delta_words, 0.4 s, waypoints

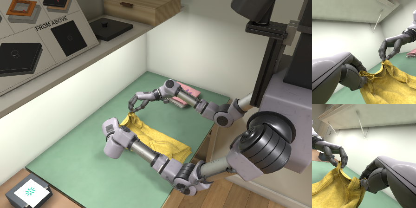R -114 831 1014, -56 75 -35, -80 -60 2, 0, tips 16 48 121, 21 59 126, 5 57 125, -11 51 122, -29 52 109. L -182 838 896, 4 75 66, 40 59 -70, 0, tips 13 -45 122, 21 -58 125, 5 -59 126, -11 -52 122, -29 -53 109. Base. Camera 938, 0 61 79, 100 -1 0

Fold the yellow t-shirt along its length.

R left 6 down 22 tipaway 9 ccw 4 tipright 9t503519490i499482493m500493497r500500500l500500500 L left 1 down 20 near 1 tipnear 12 cw 5 tipleft 3t505479490i499516493m500510496r500499500l500500500 B500500500
